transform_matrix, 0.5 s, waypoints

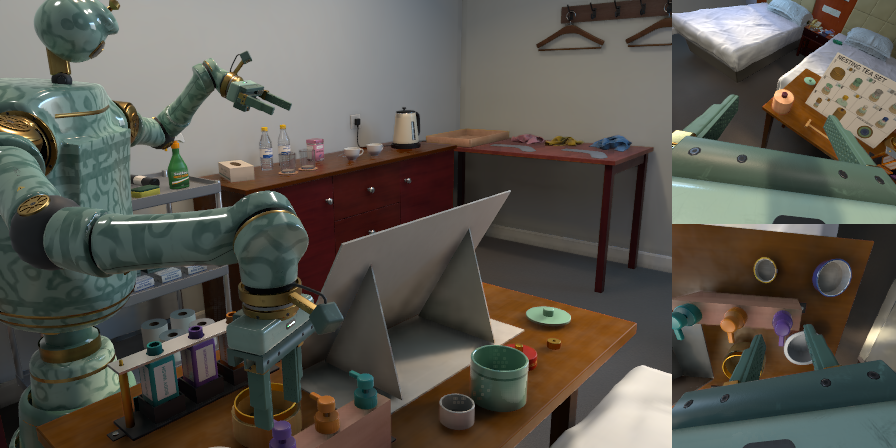R 531 -571 151, 0 0 -100, -46 -89 0, 50. L 458 350 430, 88 -26 -40, -28 -96 0, 110. Base. Camera 615 -1174 534, -1 96 -27, 100 0 -4
right matrix: 0.886 -0.463 0.000 0.531 -0.463 -0.886 -0.001 -0.571 0.000 0.001 -1.000 0.151; gripper: 0.050
left matrix: 0.387 -0.281 0.878 0.458 -0.118 -0.960 -0.256 0.350 0.915 -0.005 -0.404 0.430; gripper: 0.110
base: 0.000 0.000 0.000

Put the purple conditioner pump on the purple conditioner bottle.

right matrix: 0.882 -0.472 -0.001 0.533 -0.472 -0.882 0.000 -0.569 -0.001 0.001 -1.000 0.099
